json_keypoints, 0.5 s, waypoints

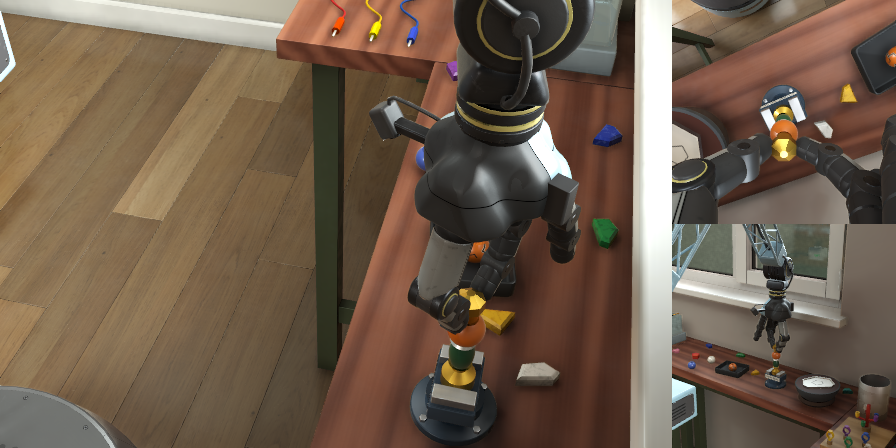R 699 0 160, 0 1 -100, 47 88 1, 19, tips 0 -22 175, 30 103 173, 0 20 178, -30 99 174. Camera 695 -502 688, -16 72 -68, 98 22 0
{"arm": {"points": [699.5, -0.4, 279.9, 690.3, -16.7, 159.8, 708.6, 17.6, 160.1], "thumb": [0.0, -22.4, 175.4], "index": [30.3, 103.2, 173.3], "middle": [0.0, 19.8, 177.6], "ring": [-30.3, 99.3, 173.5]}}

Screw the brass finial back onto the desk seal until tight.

{"arm": {"points": [699.4, 0.3, 279.9, 690.5, -19.0, 159.9, 708.5, 19.8, 160.0], "thumb": [0.0, -24.5, 175.8], "index": [30.3, 106.5, 171.1], "middle": [0.0, 21.9, 178.1], "ring": [-30.3, 103.5, 171.4]}}
